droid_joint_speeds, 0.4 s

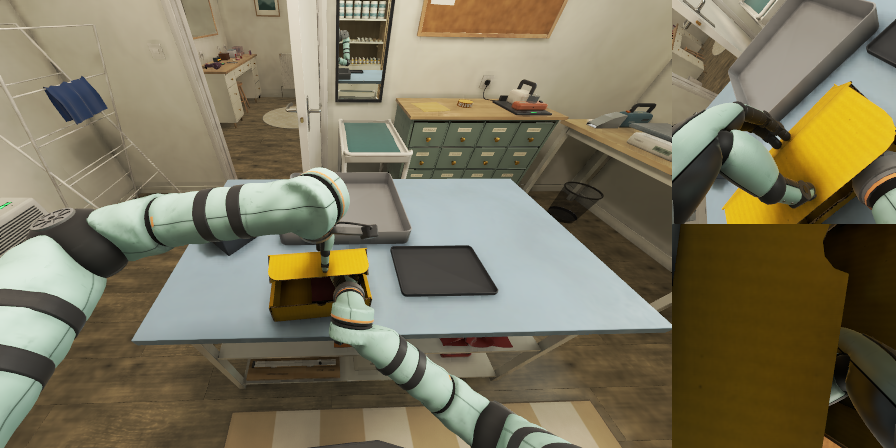R joints 26 13 -41 110 -7 -89 28, 513 -88 42, 55 -54 -64, 79 58 19, 13, tips 10 26 104, 18 51 105, 3 53 105. L joints 91 33 -64 108 103 -122 132, 463 -15 188, -16 -1 -99, -99 -2 16, 51, tips 12 -8 104, 18 -71 105, 3 -71 105. Torso joints 219. Base. Head -5 34. Camera 161 -8 554, 73 -7 -68, -9 -100 1

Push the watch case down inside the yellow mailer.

[0.03, -0.07, -0.03, -0.06, -0.04, -0.03, 0.03, 0.82, 0.007, -0.002, 0.001, 0.000, 0.003, 0.002, 0.000, 0.000, 0.000, 0.00, 0.00, 0.00, 0.00, 0.00, 0.00, 0.00, 0.38, 0.000, 0.000, 0.000, 0.000, 0.000, 0.000, 0.000, 0.000, 0.000, 0.001, 0.000, 0.000, 0.000, 0.00, 0.00]
